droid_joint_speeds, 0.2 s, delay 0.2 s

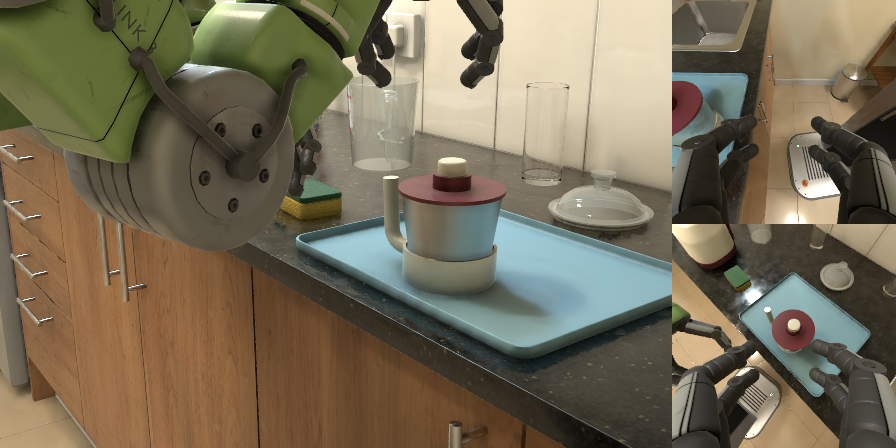R joints -5 -59 87 115 77 -145 126, 373 -93 249, 45 35 -82, 62 -78 1, 59, tips 18 -38 147, 18 38 146, -18 38 146, -18 -38 146. L joints 4 -61 77 96 114 -150 70, 285 31 132, -10 -73 -67, -99 15 -1, 59, tips 19 37 147, 18 -38 146, -18 -38 147, -18 38 146. Torso joints 777. Base. Camera -193 -585 333, 65 70 -30, 73 -68 -1

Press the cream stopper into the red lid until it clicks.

[0.00, 0.00, 0.00, -0.01, 0.00, 0.00, 0.00, 0.53, 0.000, 0.000, 0.000, 0.000, 0.000, 0.000, 0.000, 0.000, 0.000, 0.000, 0.000, 0.000, 0.00, 0.00, 0.00, 0.00, 0.00, 0.00, 0.00, 0.53, 0.000, 0.000, 0.000, 0.000, 0.000, 0.000, 0.000, 0.000, 0.000, 0.000, 0.000, 0.000, 0.000, 0.000, 0.000, 0.00]
